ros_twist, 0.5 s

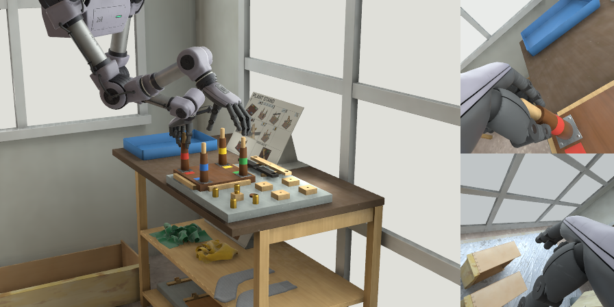R 586 -210 1235, 0 0 -100, 100 0 0, 96, tips 15 -12 123, 26 105 124, 5 106 125, -16 106 122, -40 102 103. L 171 374 1007, 0 0 -100, 80 -60 0, 24, tips 15 -27 125, 22 -66 126, 5 -65 126, -11 -40 66, -27 -38 59. Base. Camera 1322 -2083 1716, -35 90 -27, 93 36 0

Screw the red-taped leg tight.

right_twist: {linear: {x: 0.000, y: 0.000, z: 0.000}, angular: {x: 0.00, y: 0.00, z: 0.00}}
right_gripper: {position: 0.096}
right_thumb: {thumb_x: 0.000, thumb_y: 0.000, thumb_z: 0.000}
right_index: {index_x: 0.000, index_y: 0.000, index_z: 0.000}
right_middle: {middle_x: 0.000, middle_y: 0.000, middle_z: 0.000}
right_ring: {ring_x: 0.000, ring_y: 0.000, ring_z: 0.000}
right_little: {little_x: 0.000, little_y: 0.000, little_z: 0.000}
left_twist: {linear: {x: 0.001, y: 0.000, z: 0.000}, angular: {x: 0.00, y: 0.00, z: -0.74}}
left_gripper: {position: 0.005}
left_thumb: {thumb_x: 0.007, thumb_y: -0.053, thumb_z: -0.018}
left_index: {index_x: -0.001, index_y: 0.023, index_z: -0.011}
left_middle: {middle_x: 0.000, middle_y: 0.020, middle_z: -0.011}
left_ring: {ring_x: 0.000, ring_y: -0.001, ring_z: -0.010}
left_little: {little_x: 0.001, little_y: 0.000, little_z: -0.005}
cmd_vel: {linear: {x: 0.000, y: 0.000}, angular: {z: 0.000}}
